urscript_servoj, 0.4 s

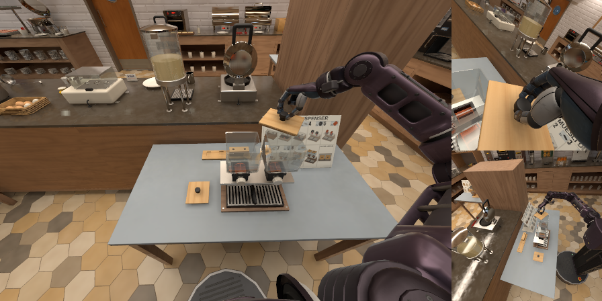R joints 91 79 -71 100 103 -64 10, 489 -313 448, 5 30 -95, 96 27 13, 20, tips 12 22 104, 20 53 105, 4 54 105, -8 36 47, -18 35 43. Torso joints 728. Base. Head -14 46. Camera 127 -28 711, 68 -17 -72, -25 -97 -1
servoj([1.5959, 1.3771, -1.2337, 1.7463, 1.7925, -1.1236, 0.1781])
rq_move(193)
set_thumb([0.012, 0.022, 0.104])
set_index([0.020, 0.053, 0.105])
set_middle([0.004, 0.054, 0.105])
set_ring([-0.008, 0.036, 0.047])
set_little([-0.018, 0.035, 0.043])
set_torso([0.728])
set_base([0.000, 0.000, 0.0000])
set_head([-0.2510, 0.7985])

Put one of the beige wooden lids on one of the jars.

servoj([1.6003, 1.3664, -1.2337, 1.7494, 1.7819, -1.1277, 0.1927])
rq_move(240)
set_thumb([0.014, 0.043, 0.097])
set_index([0.018, 0.043, 0.102])
set_middle([0.004, 0.044, 0.101])
set_ring([-0.008, 0.035, 0.048])
set_base([-0.025, -0.031, -0.0580])
set_head([-0.2482, 0.7981])
